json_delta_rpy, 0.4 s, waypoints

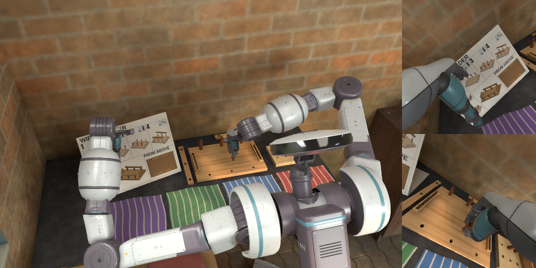R 617 89 116, 0 0 -100, 100 0 0, 7, tips 22 44 153, 30 72 154, 6 71 155. L 594 613 247, 0 0 -100, -100 0 0, 119, tips 21 14 152, 30 -130 154, 6 -130 154. Base. Camera -582 509 1261, 76 -17 -63, -22 -97 -1

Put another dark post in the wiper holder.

{"right": {"position": {"x": -24.5, "y": 92.3, "z": -8.1}, "rotation": {"roll": 0.1, "pitch": 0.0, "yaw": 0.0}, "grip": 0.00, "thumb": {"thumb_x": 0.8, "thumb_y": 7.9, "thumb_z": -2.4}, "index": {"index_x": -0.3, "index_y": -3.9, "index_z": -1.3}, "middle": {"middle_x": 0.4, "middle_y": -4.9, "middle_z": -2.0}}, "left": {"position": {"x": -0.2, "y": 0.2, "z": 0.3}, "rotation": {"roll": -0.1, "pitch": -0.1, "yaw": 0.0}}}
